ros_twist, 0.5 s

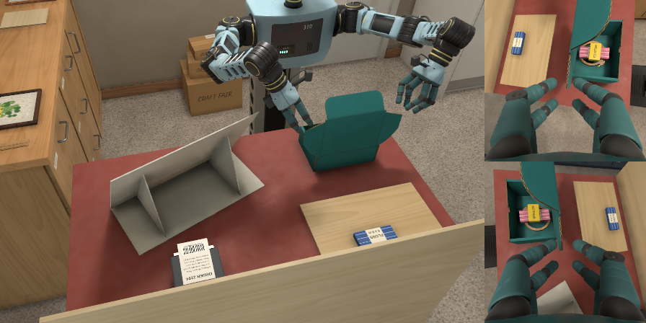R 625 -161 217, 22 50 -84, 98 -12 18, 22, tips 19 -19 130, 19 19 131, -19 19 131, -19 -19 131. L 624 164 215, 20 -50 -85, -98 -13 -15, 22, tips 19 19 131, 19 -19 131, -19 -19 131, -19 19 131. Base. Camera 1436 -525 975, -67 16 -72, 24 97 0

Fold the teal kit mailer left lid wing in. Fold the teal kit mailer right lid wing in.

right_twist: {linear: {x: 0.000, y: 0.000, z: 0.000}, angular: {x: 0.00, y: 0.00, z: 0.00}}
right_gripper: {position: 0.022}
right_thumb: {thumb_x: 0.000, thumb_y: 0.000, thumb_z: 0.000}
right_index: {index_x: 0.000, index_y: 0.000, index_z: 0.000}
right_middle: {middle_x: 0.000, middle_y: 0.000, middle_z: 0.000}
right_ring: {ring_x: 0.000, ring_y: 0.000, ring_z: 0.000}
left_twist: {linear: {x: 0.001, y: 0.000, z: 0.000}, angular: {x: 0.01, y: -0.02, z: 0.00}}
left_gripper: {position: 0.023}
left_thumb: {thumb_x: 0.000, thumb_y: 0.000, thumb_z: 0.000}
left_index: {index_x: 0.000, index_y: 0.000, index_z: 0.000}
left_middle: {middle_x: 0.000, middle_y: 0.000, middle_z: 0.000}
left_ring: {ring_x: 0.000, ring_y: 0.000, ring_z: 0.000}
cmd_vel: {linear: {x: 0.000, y: 0.000}, angular: {z: 0.000}}
